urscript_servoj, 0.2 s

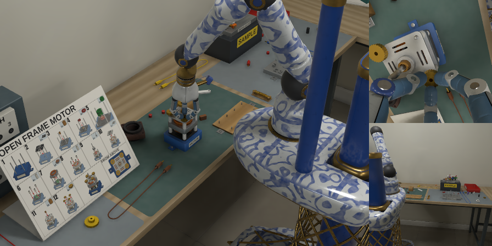R joints -57 21 -33 129 7 30 -108, 392 137 148, 11 -10 -99, -61 78 -15, 11, tips 0 -14 147, 12 7 147, -11 7 145. Torso joints 582. Base. Camera -522 1298 1257, 49 -62 -61, -79 -62 0
servoj([-0.9999, 0.3737, -0.5761, 2.2540, 0.1279, 0.5183, -1.8905])
rq_move(234)
set_thumb([0.000, -0.014, 0.147])
set_index([0.012, 0.007, 0.147])
set_middle([-0.011, 0.007, 0.145])
set_torso([0.582])
set_base([0.000, 0.000, 0.0000])

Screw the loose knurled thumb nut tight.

servoj([-1.0851, 0.4181, -0.6770, 2.2562, 0.2400, 0.5117, -1.4870])
rq_move(232)
set_index([0.012, 0.008, 0.147])
set_middle([-0.013, 0.007, 0.147])
set_base([0.000, 0.000, -0.0003])
